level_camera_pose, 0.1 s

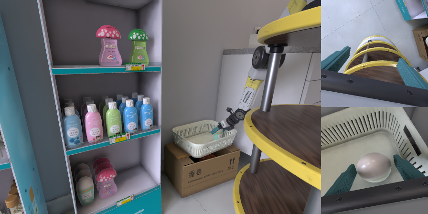R 421 492 1079, -29 74 60, 90 0 43, 88. L 118 -236 266, 0 100 0, 24 0 97, 110. Camera 824, 0 28 96, 100 -1 0
R605623520471574560590500543088 L529441316500600500524500597110

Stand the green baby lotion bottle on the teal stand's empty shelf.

R605623520471574561590500543082 L530441316500600500524500597110
